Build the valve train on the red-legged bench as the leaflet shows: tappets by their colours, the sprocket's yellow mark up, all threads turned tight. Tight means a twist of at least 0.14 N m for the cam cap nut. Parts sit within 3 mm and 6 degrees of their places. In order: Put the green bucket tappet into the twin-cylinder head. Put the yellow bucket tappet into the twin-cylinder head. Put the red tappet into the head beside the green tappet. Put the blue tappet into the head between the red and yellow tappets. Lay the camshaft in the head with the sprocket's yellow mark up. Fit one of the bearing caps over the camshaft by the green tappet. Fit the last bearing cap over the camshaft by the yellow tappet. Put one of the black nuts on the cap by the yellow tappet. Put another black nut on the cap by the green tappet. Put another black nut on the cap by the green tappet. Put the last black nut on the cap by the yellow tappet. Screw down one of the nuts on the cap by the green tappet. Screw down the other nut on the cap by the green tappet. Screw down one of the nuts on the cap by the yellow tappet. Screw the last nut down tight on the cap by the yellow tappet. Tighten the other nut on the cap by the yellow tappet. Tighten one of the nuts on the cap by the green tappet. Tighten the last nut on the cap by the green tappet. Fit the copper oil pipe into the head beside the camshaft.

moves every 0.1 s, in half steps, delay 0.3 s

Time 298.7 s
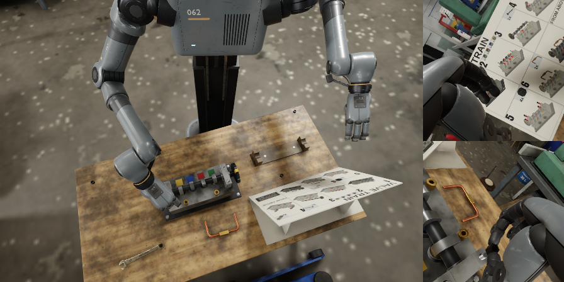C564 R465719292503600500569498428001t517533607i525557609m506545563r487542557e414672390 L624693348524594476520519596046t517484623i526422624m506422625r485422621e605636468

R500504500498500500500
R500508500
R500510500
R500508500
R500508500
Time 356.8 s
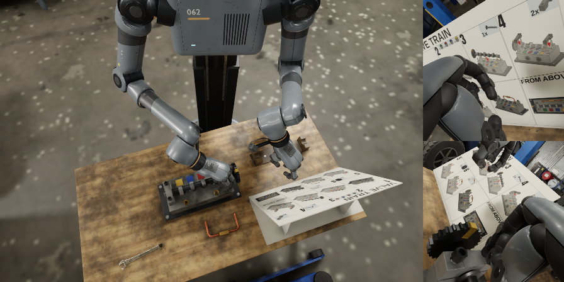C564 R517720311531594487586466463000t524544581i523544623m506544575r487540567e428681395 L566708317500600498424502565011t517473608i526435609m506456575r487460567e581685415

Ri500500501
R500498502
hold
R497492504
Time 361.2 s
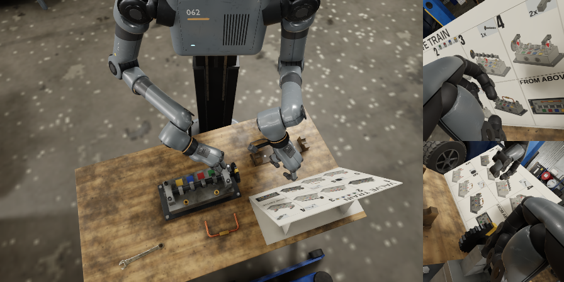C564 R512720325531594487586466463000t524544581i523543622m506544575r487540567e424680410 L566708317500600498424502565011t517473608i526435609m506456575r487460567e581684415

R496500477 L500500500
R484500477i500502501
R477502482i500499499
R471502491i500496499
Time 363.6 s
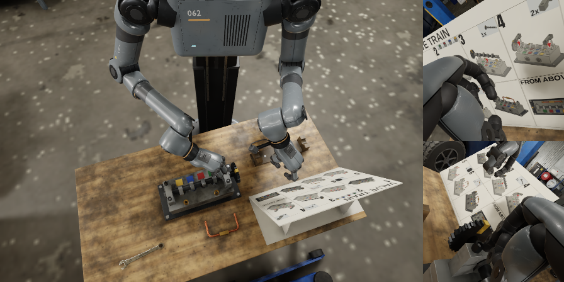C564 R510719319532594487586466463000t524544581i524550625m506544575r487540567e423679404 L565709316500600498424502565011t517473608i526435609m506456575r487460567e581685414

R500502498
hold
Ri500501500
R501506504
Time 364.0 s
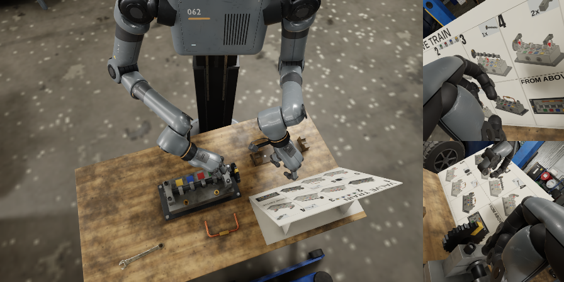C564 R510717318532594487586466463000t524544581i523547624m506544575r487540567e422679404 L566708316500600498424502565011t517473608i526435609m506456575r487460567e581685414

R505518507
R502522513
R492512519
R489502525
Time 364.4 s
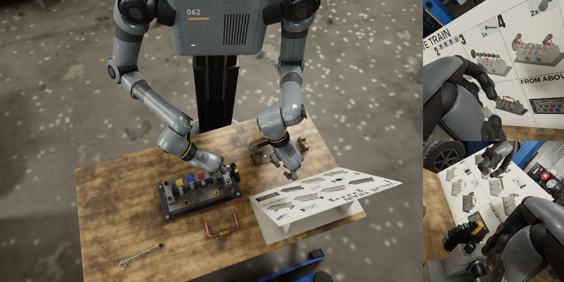C564 R510718319532594487586466463000t524544581i523547624m506544575r487540567e423679404 L566708317500600498424502565011t517473608i526435609m506456575r487460567e581685414

R497500526
R510500524
R518498515 L502500502
R523498506
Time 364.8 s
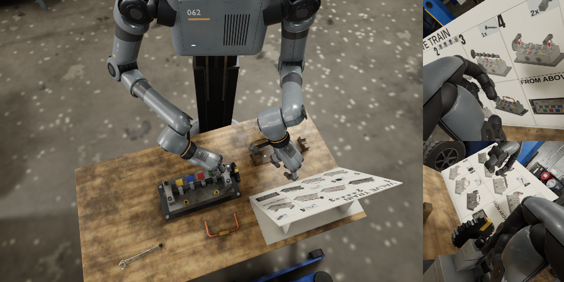C564 R509720322532594486586466463000t524544581i523547624m506544575r487540567e421679408 L566708316500600498424502565011t517473608i526435609m506456575r487460567e581685414

R523500496
R520500489i500502501
R515498482i500503501
R506498479i500503501
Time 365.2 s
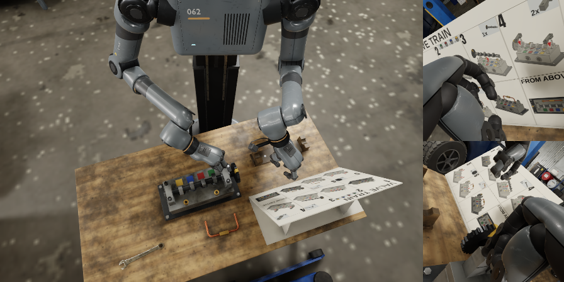C564 R512721325532594487586466463000t524543581i523546623m506544575r487540567e424680409 L566708317500600498424502565011t517473608i526435609m506456575r487460567e581685415

R494500475
R484502477
R475502483
R470502497
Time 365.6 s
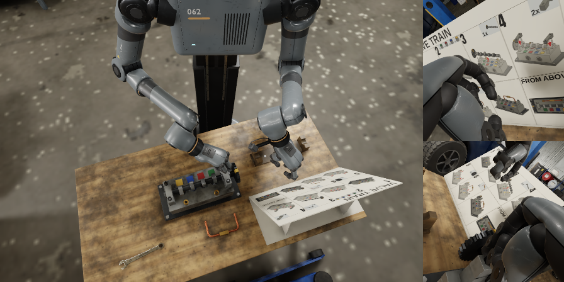C564 R515720323532594487586466463000t524544581i524549624m506544575r487540567e425681406 L566708317500600498424502564011t517473608i526435609m506456575r487460567e581685415

R470502507 L496498501
R477502516
R487502524
R503500527i499494498
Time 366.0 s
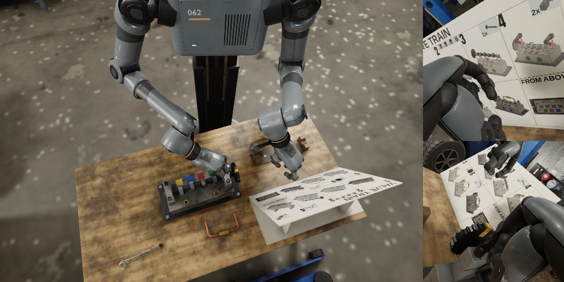C564 R511720320532594486586465463000t524544581i524554626m506544575r487540567e422679406 L566709316500600498424501564011t517473608i526435609m506456575r487460567e581685415

R516502525i500496498e511506518 L503498505
R522500514i500498499
R522500502
R519500493i500499500
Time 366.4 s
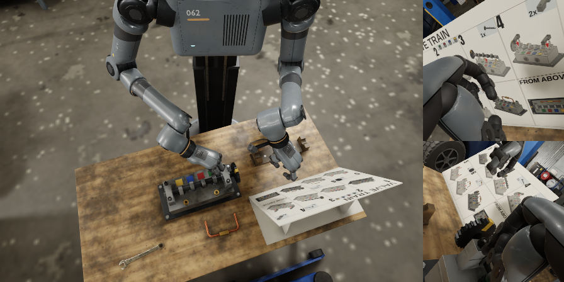C564 R509721324532594486586466463000t524544581i523547624m506544575r487540567e422679409 L565708317500600498424502565011t517473608i526435609m506456575r487460567e581685414

R515500486
R509500481
R503500474i500505502
R491500472i501506502
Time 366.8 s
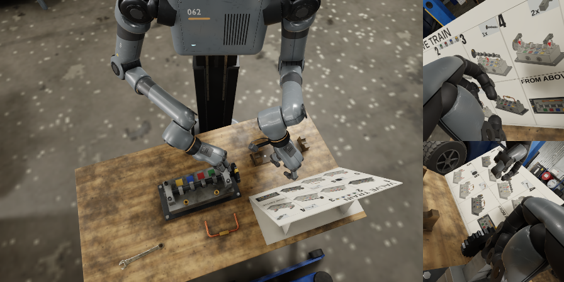C564 R514721325532594487586466463000t524544581i523541621m506544575r487540567e425680409 L566708317500600498424502565011t517473608i526435609m506456575r487460567e581685415

R479500472i500505502
R471502482 L497502495
R468502498 L494500499
R475498502
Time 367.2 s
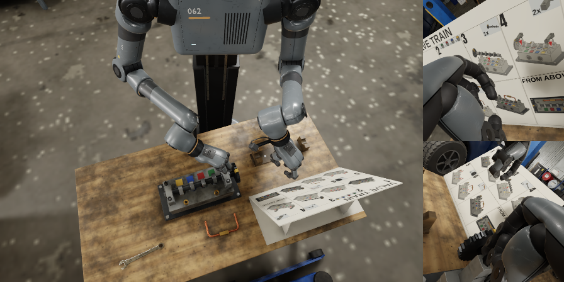C564 R515720322532594487586465463000t524544581i524551625m506544575r487540567e425680406 L566708317500600498424502564011t517473608i526435609m506456575r487460567e581685415

R489490492i500496499
R498486487i500495499
R502492490i500495498 L502500500
Ri500496499
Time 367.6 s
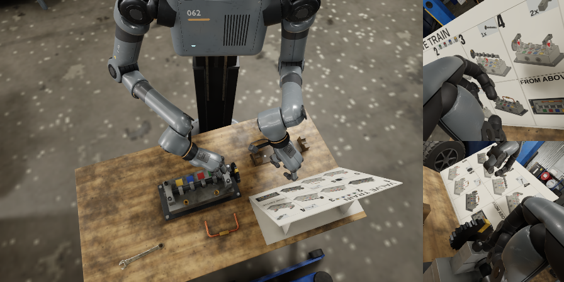C564 R510720320532594486586465463000t524544581i524552626m506544575r487540567e422679405 L565708316500600498424502565011t517473608i526435609m506456575r487460567e581685414

hold
hold
R501508504i500499500
R502516511
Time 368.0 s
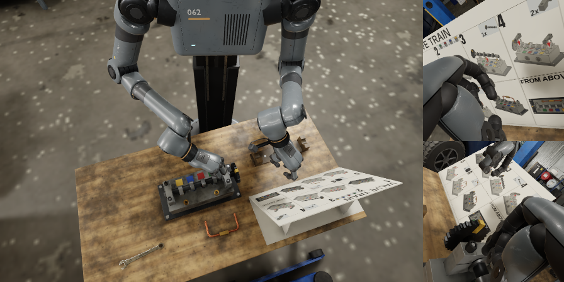C564 R510719318532594487586466463000t524544581i523547624m506544575r487540567e422679404 L566709317500600498424502565011t517473608i526435609m506456575r487460567e581685415

R497512518i500499500
R492504521i500499500
R494502521
R500500524
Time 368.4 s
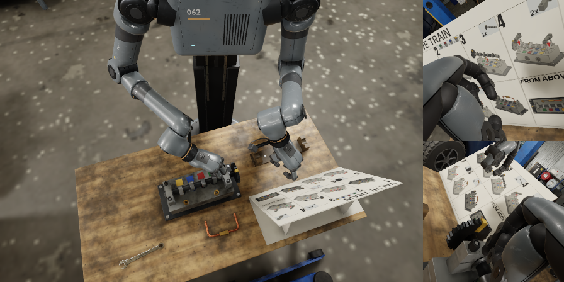C564 R510720319532594486586466463000t524544581i524547624m506544575r487540567e422679405 L566708317500600498424502565011t517473608i526435609m506456575r487460567e581685415

R507500528i500497499
R515498531i500496499
R512490533
R508482532i500497499
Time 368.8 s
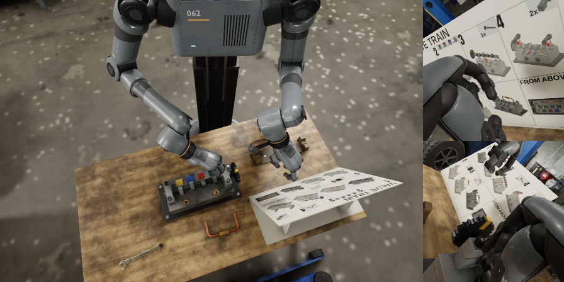C564 R508721321531594485586466462000t524544581i524549625m506544575r487540567e421679408 L565709316500600498424501565011t517473608i526435609m506456575r487460567e581685414

hold
R498496500i500501500
hold
hold
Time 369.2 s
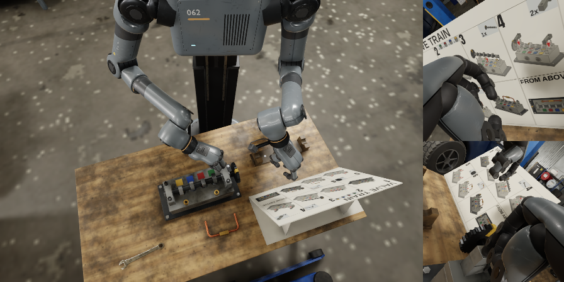C564 R510719326531594486586466463000t524544581i523546624m506544575r487540567e421679410 L566708317500600498424502565011t517473608i526435609m506456575r487460567e581685415

R489484496i500501500e496498499
R472470489e485492495
R446476474e466480488
R426490462e455472482
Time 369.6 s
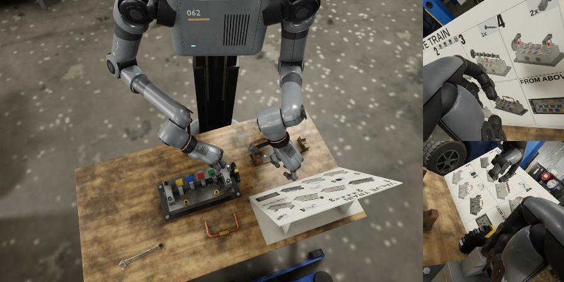C564 R509718325532594487586466463000t524544581i523547624m506544575r487540567e420678410 L566709316500600498424502565011t517473608i526435609m506456575r487460567e581685415

R416496458e455470482
R416498458e458472482
R416500460e464472483
R418502461e471476482
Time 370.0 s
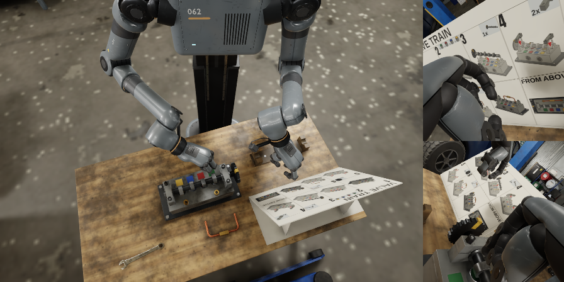C564 R497714320532594486586466463000t524544581i523547624m506544575r487540567e412673407 L566708317500600498424502565011t517473608i526435609m506456575r487460567e581685415

R418502461e477480482
R416504458e481482480
R414508458502500502500e487484479
R420512461
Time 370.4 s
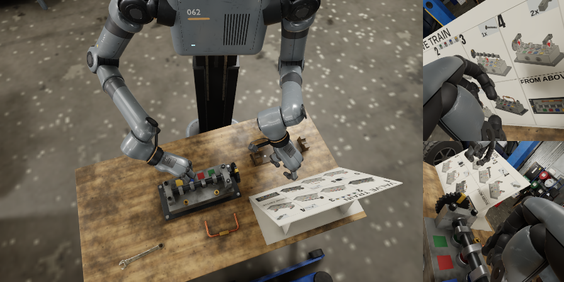C564 R481713312532594486586465463000t524544581i523547624m506544575r487540567e407669405 L566708317500600498424502565011t517473608i526435609m506456575r487460567e581685415

R440522471
R461530481 L502500500
R481522491
hold
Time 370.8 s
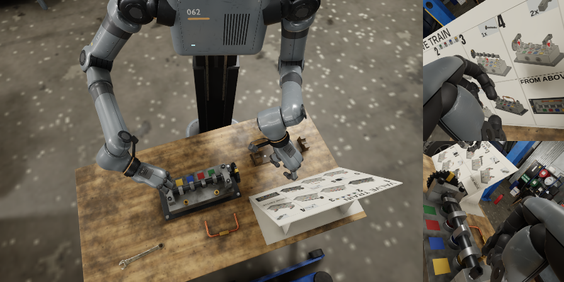C564 R461715303532594487586466463000t524544581i523547624m506544575r487540567e404666400 L565708317500600498424502565011t517473608i526435609m506456575r487460567e581684415

hold
hold
R503502509
R501506514
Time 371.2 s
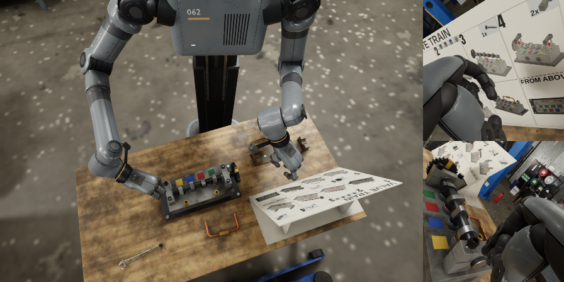C564 R458719301532594487586466463000t524544581i523547624m506544575r487540567e404666399 L566708317500600498424502565011t517473608i526435609m506456575r487460567e581684415

R496506520
R492502523
R497500526
R507500528
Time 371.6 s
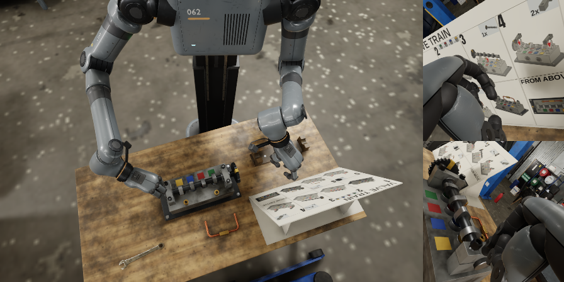C564 R458719303531594487586466463000t524544581i523547624m506544575r487540567e404666401 L566708317500600498424502565011t517473608i526435609m506456575r487460567e581684415

R518498524i500502501
R522498512
R526498501
R526500492
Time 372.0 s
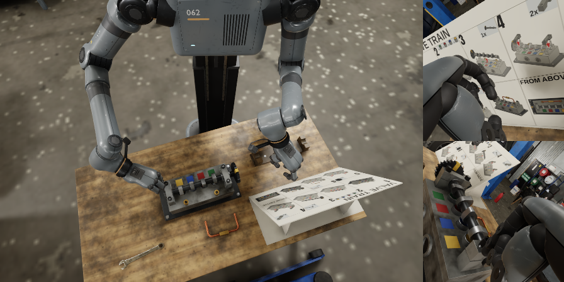C564 R457720307531594487586466463000t524543581i523546623m506544575r487540567e403665405 L565708317500600498424502565011t517473608i526435609m506456575r487460567e581684415

R517500483
R508500477i500503501
R496500477
R485500481
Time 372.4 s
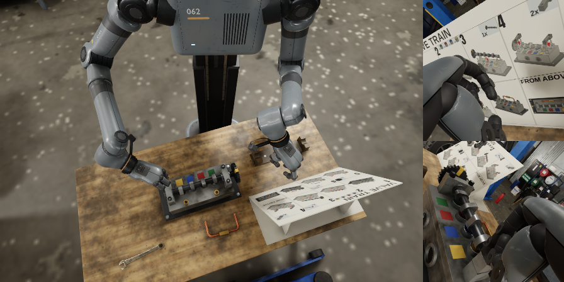C564 R461719308531594487586466463000t524544581i523546623m506544575r487540567e404666405 L566708317500600498424502565011t517473608i526435609m506456575r487460567e581684415

R476500487
R470500495i500497499 L498500500
R473500505i500496499
R477502516500500500500
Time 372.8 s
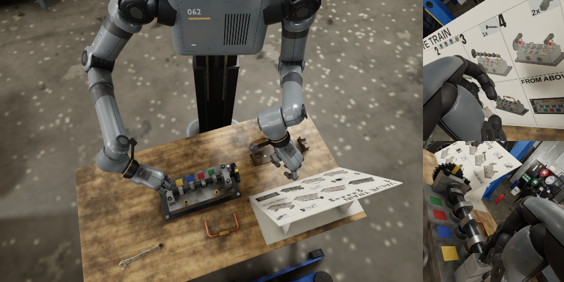C564 R462719304532594487586466463000t524544581i524552625m506544575r487540567e405667401 L566708317500600498424502564011t517473608i526435609m506456575r487460567e581684415

R487502524
R501502531i499493498
R517500531i499493497
R529500532i499493497
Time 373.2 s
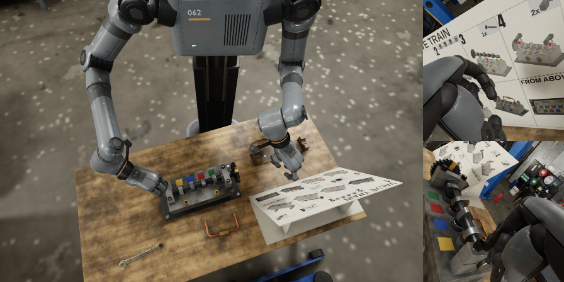C564 R457719304531594486586466463000t524544581i524553626m506544575r487540567e403666403 L566709316500600498424501564011t517473608i526435609m506456575r487460567e581684415

R531496508i500496498
R526500492i500499500 L502500500
R513502482i500503501
R504502478i500505502
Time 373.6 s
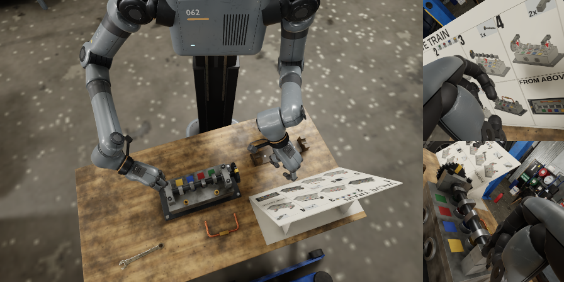C564 R460719309531594486586466463000t524544581i523543622m506544575r487540567e404666405 L565708317500600498424502565011t517473608i526435609m506456575r487460567e581684414

R492500476i500506502
R482500474i500504502
R477502482i500503501
R473502493i500496499
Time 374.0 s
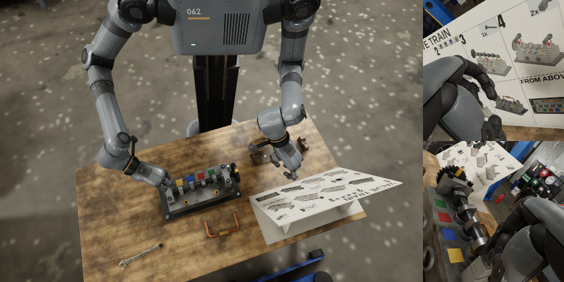C564 R463719307532594487586466463000t524544581i524547624m506544575r487540567e405667402 L566708317500600498424502565011t517473608i526435609m506456575r487460567e581684415

R474500508i499493498
R478500518i500494498
R489502526i499491497
R505502529i500494498
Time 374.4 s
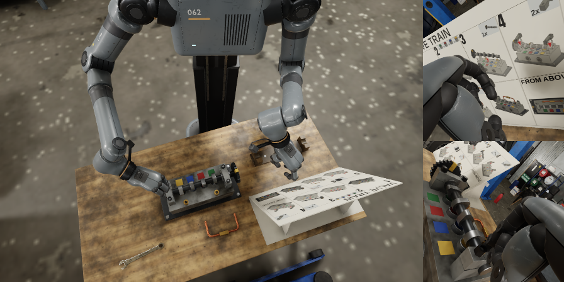C564 R459719303532594486586465463000t524544581i524553626m506544575r487540567e404666401 L566709316500600498424502564011t517473608i526435609m506456575r487460567e581684415

R519502530i500495498
R522496514
R526498501
R526500491
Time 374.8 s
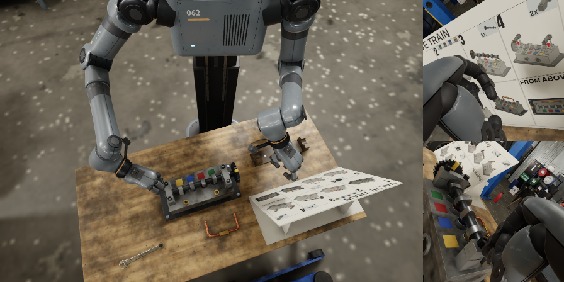C564 R457720307532594487586466463000t524544581i523546623m506544575r487540567e403666405 L565708316500600498424502565011t517473608i526435609m506456575r487460567e581684415

R515500482i500499500
R506500479
R494500477i500499500
R484500479i500498499
